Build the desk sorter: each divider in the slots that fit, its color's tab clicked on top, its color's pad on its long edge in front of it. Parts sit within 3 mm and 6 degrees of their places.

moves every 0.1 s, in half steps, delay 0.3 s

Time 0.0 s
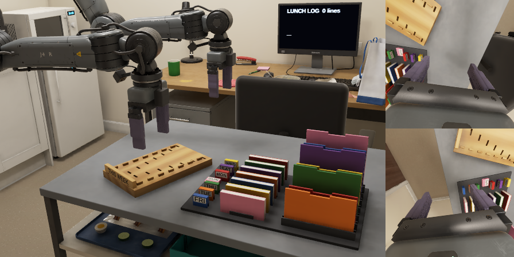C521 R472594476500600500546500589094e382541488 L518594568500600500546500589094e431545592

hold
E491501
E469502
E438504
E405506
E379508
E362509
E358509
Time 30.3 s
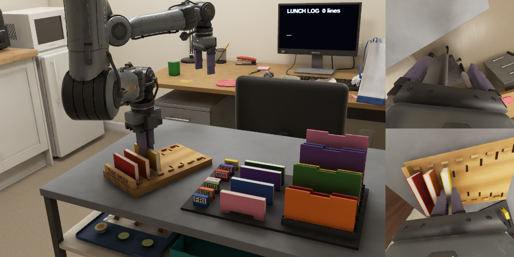C521 R461625526500600500577500564013e450554438 L508594641500600500459500591094e435545588

hold
R500502500500500500500
hold
hold
hold
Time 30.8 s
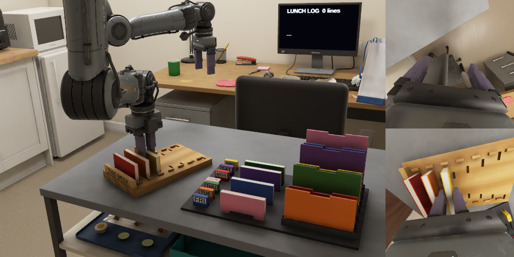C521 R461628526500600500577500564025e449554439 L508594641500600500459500591094e435545588

R500488500
R502476498
R506464498
R516460497500498500500
R538468491500494500500
R563480484500490500500
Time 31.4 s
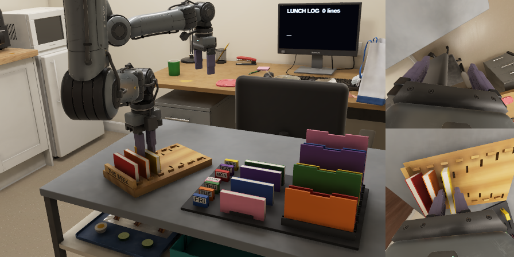C521 R461626526500600500577500564025e450554438 L508594641500600500459500591094e435545588

R583488479500486500500
R597494478500486500500
R601498476500486500500
R601500476500484500500
R601500476500484500500
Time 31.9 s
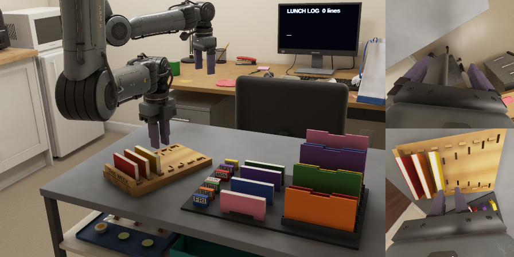C521 R472618524500600500573500568025e448554437 L508594641500600500459500591094e435545588

R603500476498486498500
R603500476498486498500
R603500476500486500500
R601500476500486500500
R601500476500486498500
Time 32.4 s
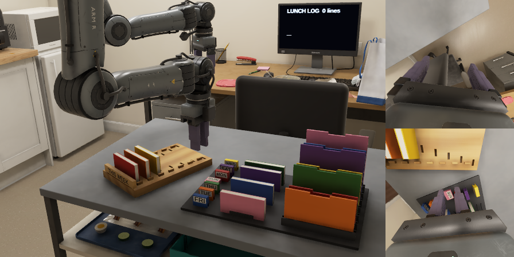C521 R502618516500600500561500579025e447555445 L508594641500600500459500591094e435545588

R599502476500486498500
R593506478500486500500
R575514483500488500500
R554518488500492498500
R530520491
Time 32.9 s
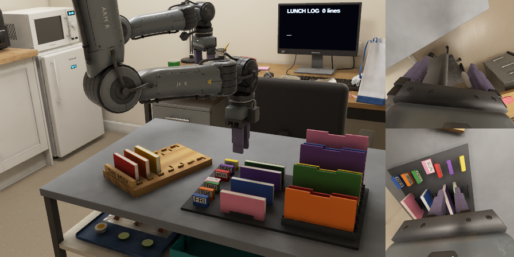C521 R530618510500600500550500587025e458555456 L508594641500600500459500591094e435545588

R514518495
R504512498e514498495
Re510500496
hold
hold
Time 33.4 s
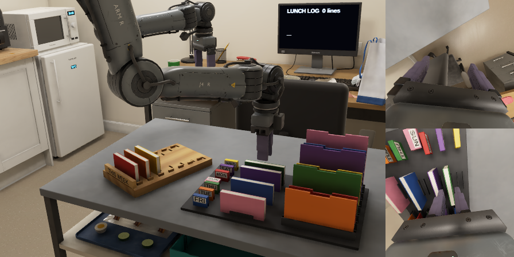C521 R543623506500600500544500590025e468553459 L508594641500600500459500591094e435545588

hold
hold
R500508500
R500518502
R498530502
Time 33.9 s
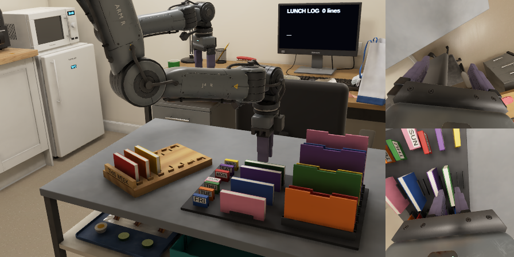C521 R543624506500600500544500590025e469553458 L508594641500600500459500591094e435545588

R498536502500500500484
R498530500
R500518500
R502508500
hold
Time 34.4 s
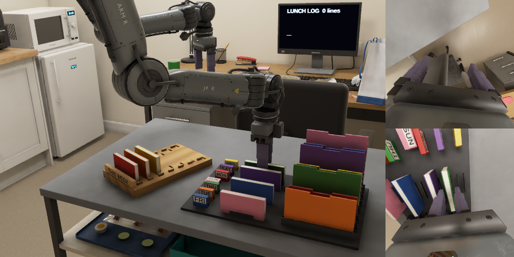C521 R543630507500600500544500590025e471553458 L508594641500600500459500591094e435545588

R500500500
hold
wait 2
R500490500
R500476500
R496456502
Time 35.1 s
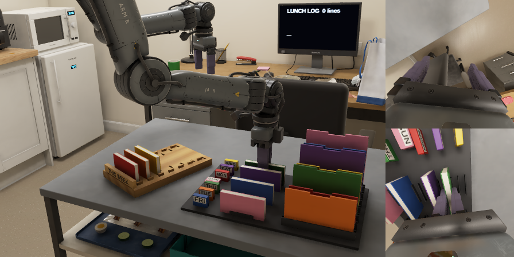C521 R543632507500600500544500590013e471553458 L508594641500600500459500591094e435545588

R490440506500502500500
R471432515500506502500
R455432522500510502500
R435444530498514500500
R421458535498516500500
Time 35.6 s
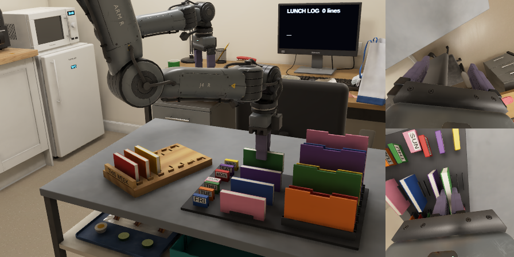C521 R541621508501600501546499589013e468554458 L508594641500600500459500591094e435545588

R410474539500514500500
R408484541500514500500
R405492536500514500500
R405494534500514502500
R401496528500516502500
